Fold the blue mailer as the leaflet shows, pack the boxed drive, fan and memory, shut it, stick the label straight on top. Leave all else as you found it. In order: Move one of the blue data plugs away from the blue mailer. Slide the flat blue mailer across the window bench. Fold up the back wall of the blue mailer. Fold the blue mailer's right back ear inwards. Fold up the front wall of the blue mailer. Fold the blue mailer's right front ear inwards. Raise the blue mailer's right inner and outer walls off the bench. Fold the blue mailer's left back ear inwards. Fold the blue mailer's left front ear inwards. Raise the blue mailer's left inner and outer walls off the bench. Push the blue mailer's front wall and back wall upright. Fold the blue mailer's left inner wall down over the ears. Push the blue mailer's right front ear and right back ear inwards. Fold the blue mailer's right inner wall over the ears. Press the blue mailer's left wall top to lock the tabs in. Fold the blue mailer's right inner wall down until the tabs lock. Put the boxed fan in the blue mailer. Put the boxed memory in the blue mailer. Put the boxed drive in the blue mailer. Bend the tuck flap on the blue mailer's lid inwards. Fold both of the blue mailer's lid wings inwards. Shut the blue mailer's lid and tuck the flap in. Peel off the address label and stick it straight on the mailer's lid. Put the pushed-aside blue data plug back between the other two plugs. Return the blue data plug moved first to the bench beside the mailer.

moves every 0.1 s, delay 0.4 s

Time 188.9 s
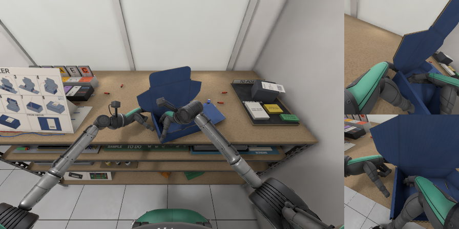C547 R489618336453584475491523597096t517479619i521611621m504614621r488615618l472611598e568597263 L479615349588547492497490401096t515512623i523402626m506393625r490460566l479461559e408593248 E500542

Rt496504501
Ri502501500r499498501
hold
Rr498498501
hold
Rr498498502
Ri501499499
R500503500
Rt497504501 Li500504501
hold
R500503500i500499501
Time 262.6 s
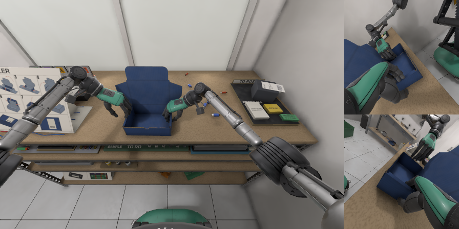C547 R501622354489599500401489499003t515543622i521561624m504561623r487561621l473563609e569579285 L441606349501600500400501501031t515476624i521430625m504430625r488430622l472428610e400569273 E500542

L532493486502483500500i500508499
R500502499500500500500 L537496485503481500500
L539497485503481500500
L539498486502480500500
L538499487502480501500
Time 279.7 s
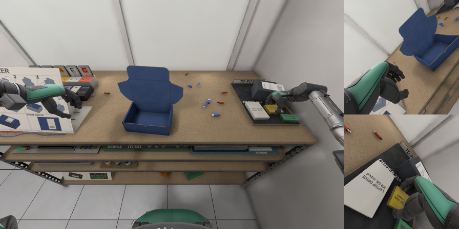C547 R640619377521598501497500600056t515511625i524581626m506582625r490540562l479539556e606566273 L411580329505599513467514407031t515476624i521431625m504430625r488430622l472428610e405592241 E500542

R490479496500497500500
R474482492500493501500m500492499r499501499l500501499e513501482
R457485488500489502500
R447488486500487501500
R445489487500486501500r500501499l500501499
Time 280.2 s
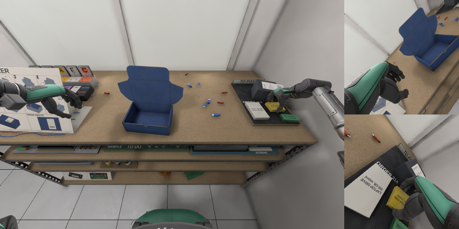C547 R640613376521598501497499600056t515510624i524581625m506581625r491540558l479540553e608565271 L411580329505599513467514407031t515476624i521431625m504430625r488430622l472428610e405592241 E500542

R444492487500486501500
R444493487500486501500
R444495487500486501500
R444496486499486501500
R444498485499486501500
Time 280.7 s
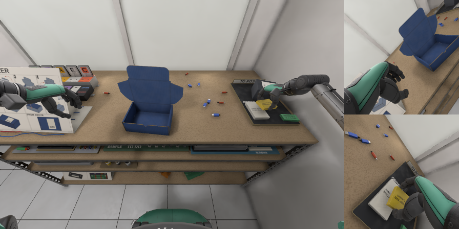C547 R618606370520598506478499597056t515510624i524581625m506581625r490541557l478541552e614567261 L411579329505599513467514407031t515476624i521431625m504430625r488430622l472428610e405592241 E500542

R445498484499486501500
R445498484499486501500
R445498483499486501500
R446497483499486501500
R446497483499487501500
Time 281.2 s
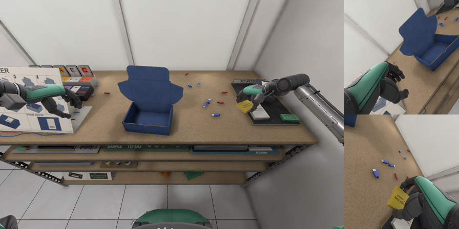C547 R588603363517598510454499589056t515510624i524581625m506581625r490542556l478542551e614569258 L411579329505599513467514407031t515476624i521431625m504430625r488430622l472428610e405592241 E500542

R445496484500487501500
R445495485500486501500
R445494487500486501500
R445493488499486501500
R444493490500486501500
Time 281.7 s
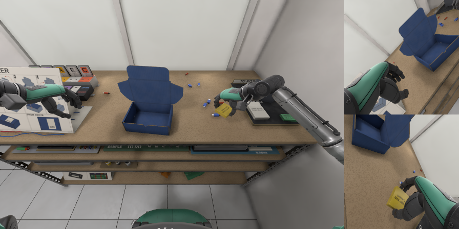C547 R559602354514598513433500574056t515510624i524581625m506581625r490542556l478542551e610573260 L411579329505599513467514407031t515476624i521431625m504430625r488430622l472428610e405592241 E500542

R444492493500486500500
R443492496500486500500
R443493499501486501500
R443494502501487500500
R444495504502487500500
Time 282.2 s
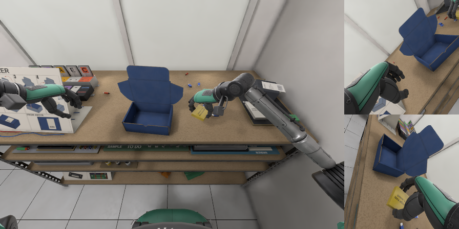C547 R529599346509598515416499555056t515510624i524581625m506581625r490542556l478542551e600578269 L411579329505599513467514407031t515476624i521431625m504430625r488430622l472428610e405592241 E500542

R444498507502486500500
R444501508501486500500
R445504509501487500500
R449507508501489500500
R469506505501493500500
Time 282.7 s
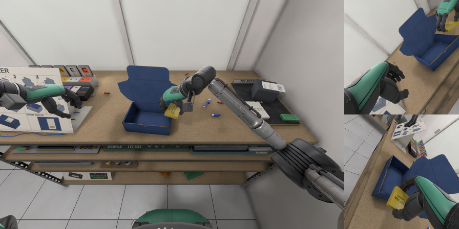C547 R499596346506598519405500532056t515510624i524581625m506581625r490542556l478542551e580577283 L411579329505599513467514407031t515476624i521431625m504430625r488430622l472428610e405592241 E500542

R489503501
hold
hold
hold
hold
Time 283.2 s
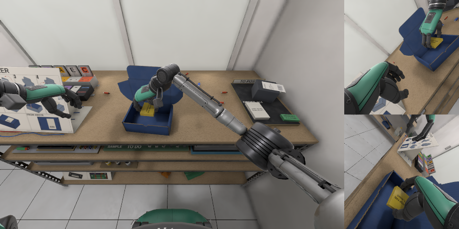C547 R473598350503598520401501511056t515510624i524581625m506581625r490542556l478542551e559572291 L411580329505599513467514407031t515476624i521431625m504430625r488430622l472428610e405592241 E500542

R501499501
R501499501
hold
hold
hold
